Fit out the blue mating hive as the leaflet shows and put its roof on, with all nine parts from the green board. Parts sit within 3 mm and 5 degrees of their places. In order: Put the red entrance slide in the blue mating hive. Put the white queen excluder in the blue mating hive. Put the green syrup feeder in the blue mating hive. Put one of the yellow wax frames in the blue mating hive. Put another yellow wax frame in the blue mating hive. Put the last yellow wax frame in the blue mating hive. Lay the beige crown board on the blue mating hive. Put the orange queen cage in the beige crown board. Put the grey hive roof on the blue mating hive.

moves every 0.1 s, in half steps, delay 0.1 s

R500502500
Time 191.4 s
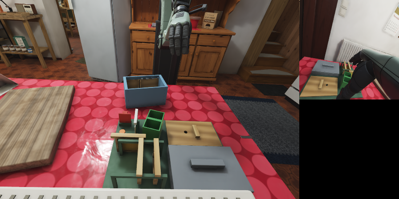C537 R541544402516592465462473412115t519487648i527625649m505626650r484626645e532565509

E496490
E487467
E478442
E473429
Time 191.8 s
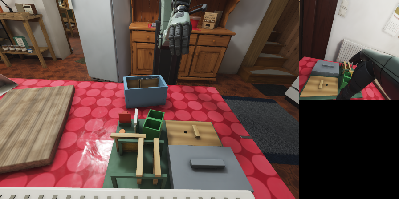C537 R541544402516592465461473412115t519487648i527625649m505626650r484626645e532565509

E476439
hold
hold
hold
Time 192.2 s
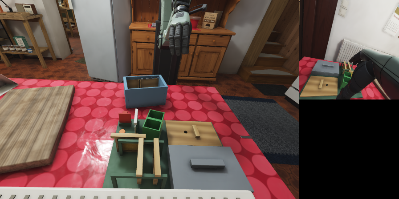C537 R541544402516592465461473412115t519487648i527625649m505626650r484626645e532565509

hold
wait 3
R500500500
R500488500e501484493
R500470500e500466496
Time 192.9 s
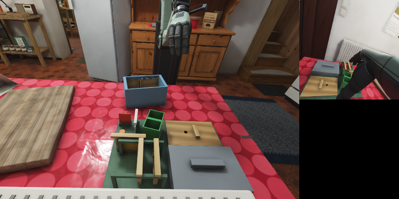C537 R541544402516592465461473412115t519487648i527625649m505626650r484626645e532565509

R500458500e501454493
R500452500e501454487
R500452500e502456484
R500458500e502458490
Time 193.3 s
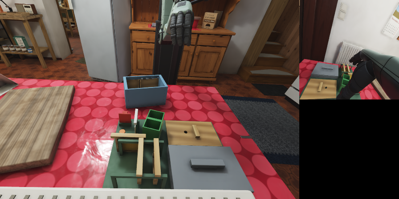C537 R541533402516592464461473412115t519487648i527625649m505626650r484626645e532556508

R500462500e499458494
R500466500e501458497
R500476500e499462507
hold
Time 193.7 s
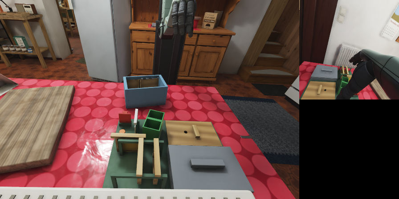C537 R541525402516592465461473412115t519487648i527625649m505626650r484626645e533547508

hold
hold
hold
hold
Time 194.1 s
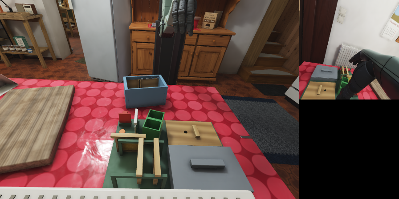C537 R541525402516592465461473412115t519487648i527625649m505626650r484626645e532545509

B500500499
B502500494
B505500486
B509500476
R497504497 B512500466
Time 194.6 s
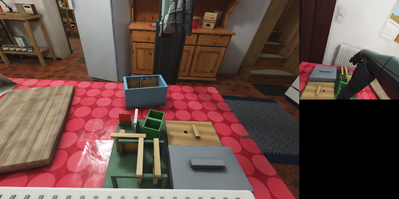C537 R538524401515592464460473413115t519487648i527625649m505626650r484626645e531545508

R495504498 B515499458
R496502500 B517499451
B519499446
B521499441
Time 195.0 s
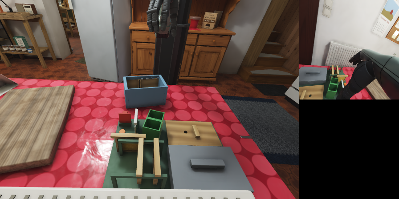C537 R517524396511592463449473418115t519487648i527625649m505626650r484626645e524545504

B523499438
B523499436
B523499436
R499502501 B522499438
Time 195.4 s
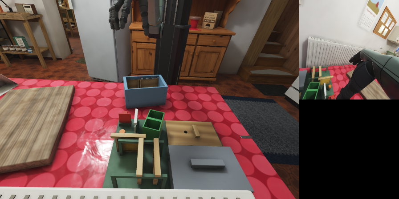C537 R484524394504592461435473429115t519487648i527625649m505626650r484626645e511545499

B521499441
B519499445
B517499451
B515499459
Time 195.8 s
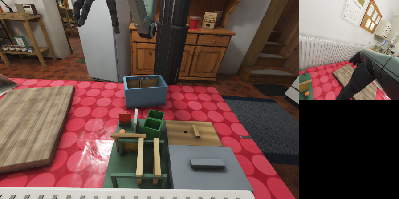C537 R453524399497592461423473442115t519487648i527625649m505626650r484626645e498545497

B512499468
R503502499 B509499477
B505500486
R505500499
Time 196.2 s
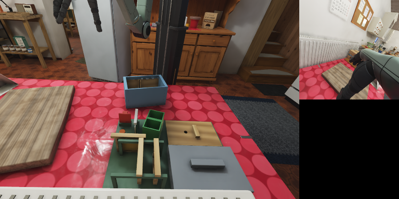C537 R435525404493592462417473450115t519487648i527625649m505626650r484626645e491545496

hold
hold
hold
R497504501
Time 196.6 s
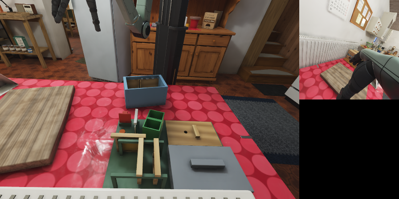C537 R435524404492592462417473451115t519487648i527625649m505626650r484626645e490545496

hold
hold
hold
E503501
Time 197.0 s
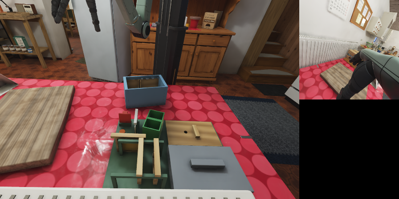C537 R434524404492592462417473451115t519487648i527625649m505626650r484626645e490545496

E519504
E547511
E581519
E611526
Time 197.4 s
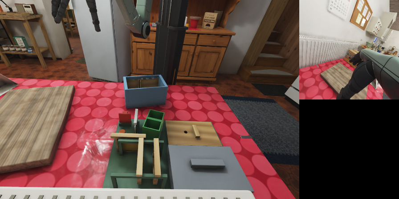C537 R434524404492592462417473451115t519487648i527625649m505626650r484626645e490545496

E632530
E640532
E634531
E616527
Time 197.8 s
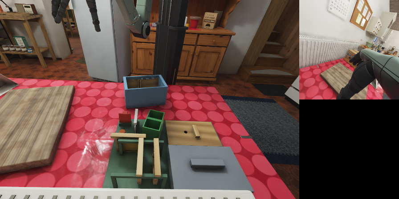C537 R434524404492592462417473451115t519487648i527625649m505626650r484626645e490545496

E586520
E550512
hold
hold
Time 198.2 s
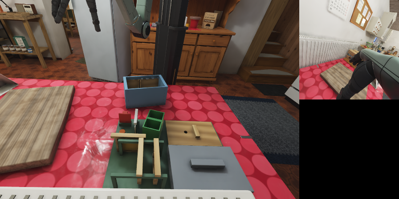C537 R434524404492592462417473451115t519487648i527625649m505626650r484626645e490545496

hold
hold
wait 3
Ri498500500m500490500r500497500
Ri496500500m500464493r500471500
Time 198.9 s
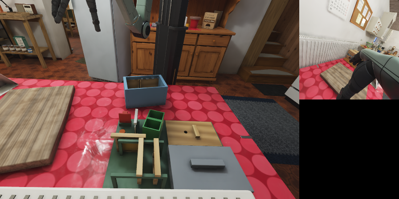C537 R434524404492592462417473451115t519487648i527625649m505625650r484626645e490545496

Ri494500499m501438469r501436480
Ri494500499m502443451r502433450
Rm504469451r503458443
Rr502487462
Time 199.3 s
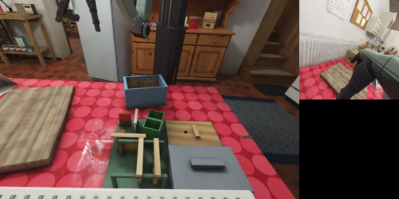C537 R434524404492592462417473451084t519487647i520625648m507557609r485553609e490545496

hold
Rr500500493
Rr500501495
hold
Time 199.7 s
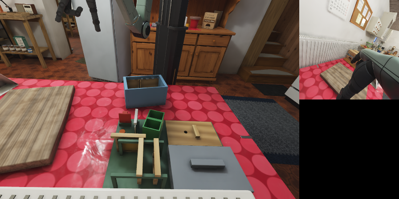C537 R434524404492592462417473451083t520487647i519625648m508553590r487548582e490545496

hold
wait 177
R502506500i500498501
R512522494500504498500t500504501i500490502
R522544486498508496500t500507501i500486502
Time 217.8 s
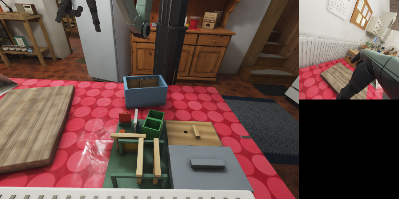C537 R435525404492592462417473452082t520487648i519624649m508553590r487549580e490545496

R536568479496512492500t500509501i500487501
R549588473496516490500t500510500i500490500
R557602469496518488500t500510500i500490500
R561608469496520488500t500510500i500490500
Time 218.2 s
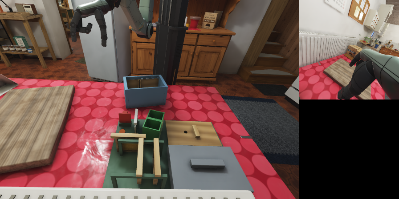C537 R444541399494592461411478461061t520499649i519606650m508553590r487549580e496546503

R561610467496520488500t500510500i500490500
R561610467494520488500t500511500i500490500
R563610467494520486500t500511500i500490500
R563610467496520486500t500511500
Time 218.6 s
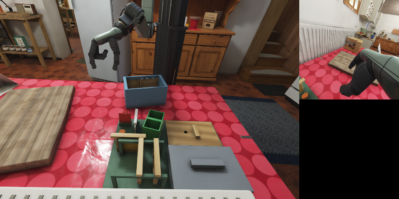C537 R457565392496591459404485476041t520512649i519593650m508553590r487549580e499546508

R561610467496520486500t500510500i500494500
R559608467494520488500t500510500i500495500
R555598471494518488500t500502500i501493499m500500499
R549584475496514488500t501512498i502484497m500500496r500500497
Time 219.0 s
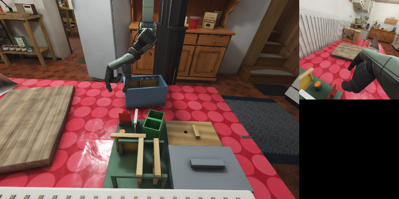C537 R471589384498590456401494492025t520525649i520585650m508553590r487549580e500546503

R534562481498510492500t500501500i500500499m499500500r500499500
R522542488500508494500t500501500i500502500m500500501r500500501
R512522496500504496500t499498501i499508502m500500502
R504508498i499504501
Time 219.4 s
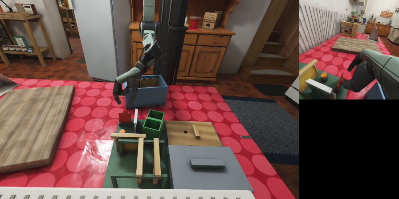C537 R478601381499589455400499500020t520528649i521581649m508553589r487548580e501545496

R500502500
hold
R500504500
R500514498
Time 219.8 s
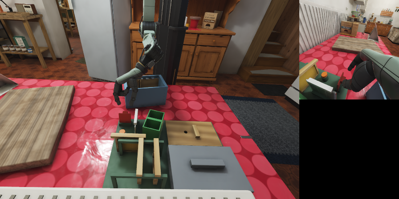C537 R478601381499589455400499500021t519528649i520584650m508553590r487548580e501545496

R500526494
R498532492
R498534494502500500500
R500534494
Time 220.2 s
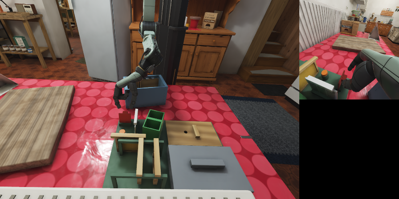C537 R478606379500589455400499500021t519528649i520584650m508553590r487548580e501545494

R500532494
R500530494
R500526496
R500516498
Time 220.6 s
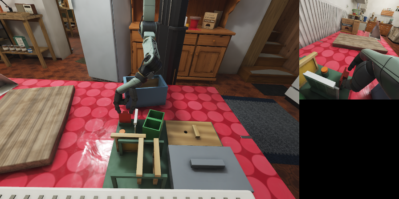C537 R478613378500590455400499500021t519528649i520584650m508553590r487548580e502544491

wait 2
Rt500503500i500498500
Rt500507500i500495500
Ri500495500
Rt500506500i501494500
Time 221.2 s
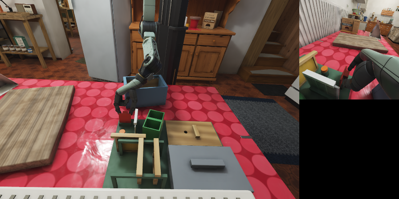C537 R478614378500590455400499500017t519531649i520582650m508553590r487548580e502544490

Rt500505500i501494500
Rt500505500i501495500
Rt500501499i500498499
Rt501508497i501492497m500500498r500500498
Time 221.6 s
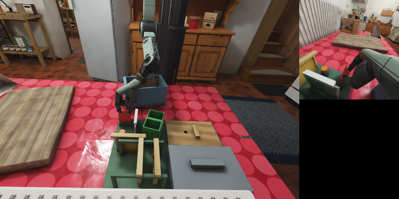C537 R478614378500590455400499500009t520536649i521577651m508553590r487548580e502544490

Rt501515495i502485495m500499496r500500496
Rt502520494i503482495
R500498500m500500496r500500496
R500478500m500500496r500500497
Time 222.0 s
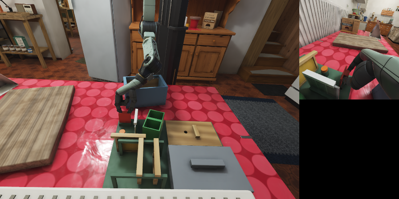C537 R478614378500590455400499500007t520538648i521575650m508552586r487549577e502544490

R500454500i502483494m500500496r500500497
R502426506m500500496r500501497
R504406516502498498500
R509404534502496498500m500500496r500501497
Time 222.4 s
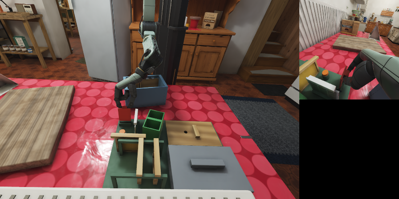C537 R478604379500590455400499500007t520538648i521575650m508552581r487549573e502544493

R517410550502494498500
R524428575502494496500m500501497r500501497
R530446599502494496500
R534462613502492496500
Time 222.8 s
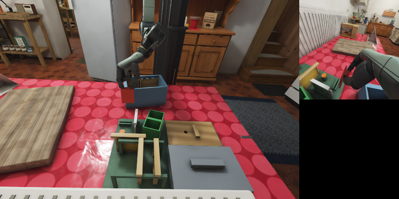C537 R481584390503590457400502496007t520538648i521575650m508553577r487550569e501546504

R535472619504490496500m500501499r500501499
R537476619504490494500
R537478619504492494500
R535478619504492494500
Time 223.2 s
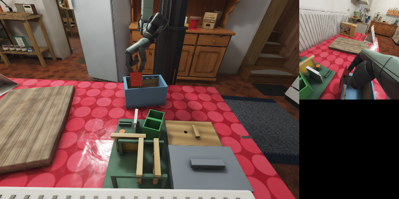C537 R489576415508591459401505490007t520538648i521575650m508554576r487551568e497546528

R535478619504490494500
R532488607504492494500
R528502591504494496500
R526512579504494496500
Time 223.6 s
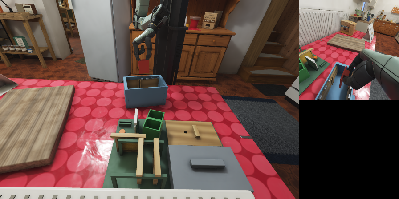C537 R497571441514591461402508484007t520538648i521575650m508554576r487552567e484540548

R522538571504492496500
R521576566504492494500
R515600550
R505602524502496498500
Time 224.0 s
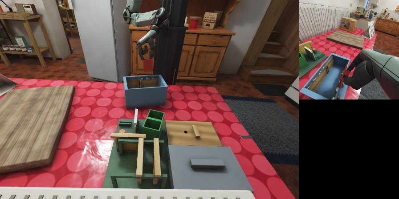C537 R502579457518591463403511480007t520538648i521575650m508554576r487552567e466532553

R502586506
R502562502
R502536502
hold
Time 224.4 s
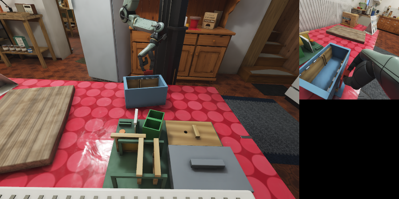C537 R503597460519591464403511478007t520538648i521575650m508554576r487552567e462531552

R498504500500500498500
R498502500
hold
R502508496
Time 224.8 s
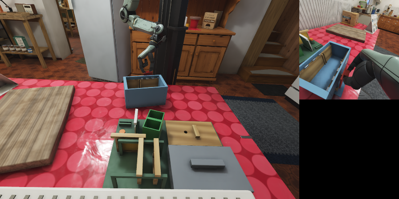C537 R503599460520591464403512478007t520538648i521575650m508554576r487552567e463531553

R504516488498502502500
R504520484496504502500
R504518484
R502520490498502502500
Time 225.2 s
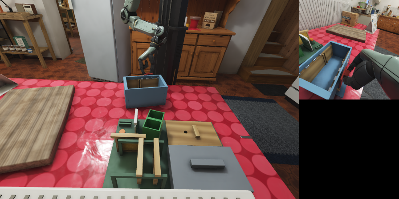C537 R504601458518591463403511480007t520538648i521575650m508554576r487552567e465533551

R502520496
R498516500
R496510500
R496512500
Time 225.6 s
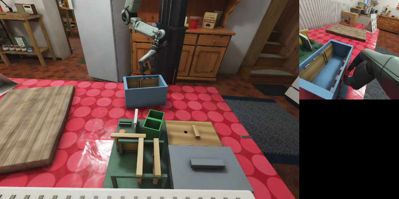C537 R504605456517591461402510480007t519538648i521575650m508554576r487552567e466534549

R498518500
R500516500
hold
hold
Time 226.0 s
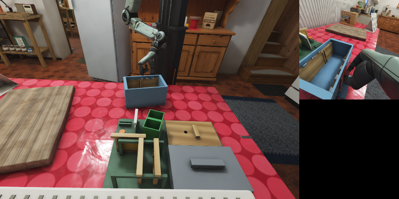C537 R504607456517591462403510480007t519538648i521575650m508554576r487552567e467534550

R500504500
R504508502500500506500
R508512502498500512500
R512516500498500514500
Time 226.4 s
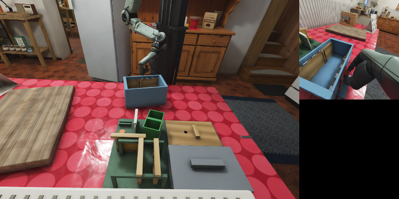C537 R504608457515591461402507480007t519538648i521575650m508554576r487552567e466535548

R512520502498500514500
R508522502498500510500
R504520500500500504500
R500514500
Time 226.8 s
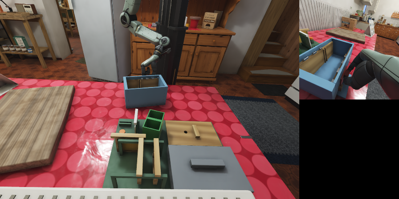C537 R506612457507591459402499480007t519538648i521575650m508554576r487552567e465537539

hold
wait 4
R500504500
hold
hold
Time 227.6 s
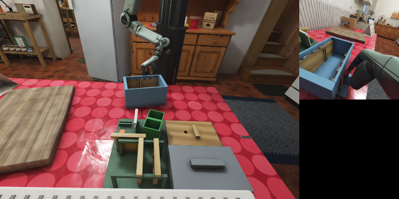C537 R506613457507591460402499480007t519538648i521575650m508554576r487552567e466537539

Rt501509498i501491498
Rt500499500i500499500
Ri500501500
hold
Rt500500499i500501500
Rt500499500
Rt500495500i499505500m500500501r500500501
Rt500493500i499506499m500500502r500498506
Rt500496500i499504500m500498508r500497508
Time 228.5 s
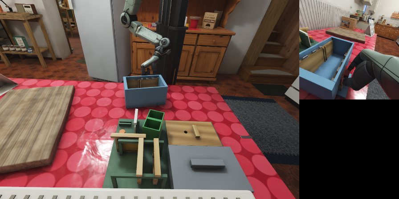C537 R506613457507591460402499480013t519534648i520578650m508554576r487552568e466537539

R500500502i500501500m500500507r500498508
R498482510m500500507r500499506
R496458516m500501504
R496428514r500500502
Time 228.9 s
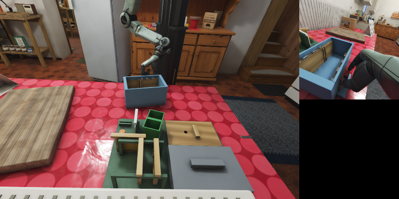C537 R506611458507591460402499480019t519530648i520583650m508553584r487548577e465537539

R498406504m499500503
R497410476500502502500r500500501
R495426450500504502500m500500502
R493448434500506502500m500500502
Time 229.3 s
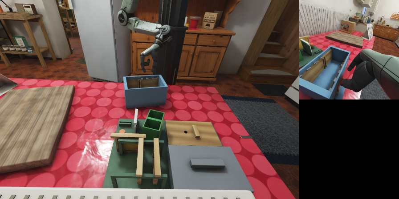C537 R505593458507591460402499480019t519530648i520583650m508553588r487548579e462535542

R492474422m500499502
R490492414498504504500
R486500406498506504500
R486506388498508504500
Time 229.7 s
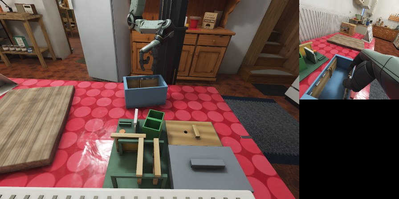C537 R503585441505592460401498483018t519530648i520583650m508552590r487548580e479540542

R485510374498508504500
R485510368500508504500
R485512368500508504500
R483512370498508504500
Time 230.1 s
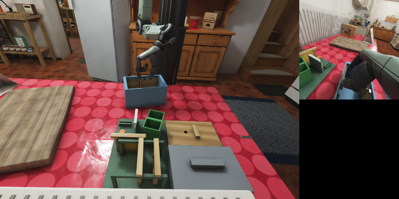C537 R500587415501592461401496489018t519530648i520583650m508552590r487548580e495546524

R483510370498508504500
R483510370500508504500
R485510376500508504500
R486508388498508504500
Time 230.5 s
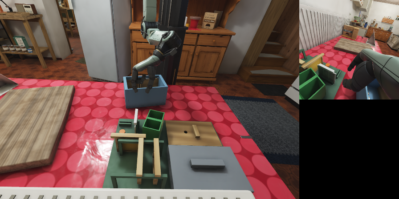C537 R496589387496592461400494494018t519530648i520583650m508552590r487548580e505545498

R490506408498506502500
R491504434
R493504460
R496502484
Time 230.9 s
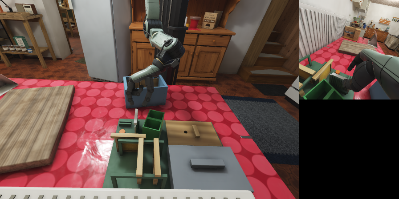C537 R494591367493592461400492499018t519530648i520583650m508552590r487548580e508540477

hold
hold
R500502498500502502500
hold
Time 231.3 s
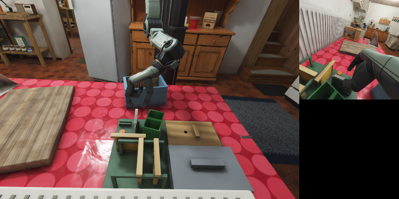C537 R494590365493592461400492499018t519530648i520583650m508552590r487548580e509539475

R500502500500500500500
R500504502
hold
R498510498500500496500t500502500i500498500
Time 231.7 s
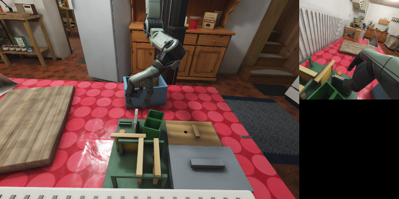C537 R494591365492592461400491499018t519530648i520583650m508552590r487548580e509539475

R492524496500500490500t501501500i500499500
R488538494500500486500t501507499i501494499m500500498r500500498
R490548494500500486500t500501500i500498500m500501500r499500500
R494546494500500490500t500502500i500498500r500500501
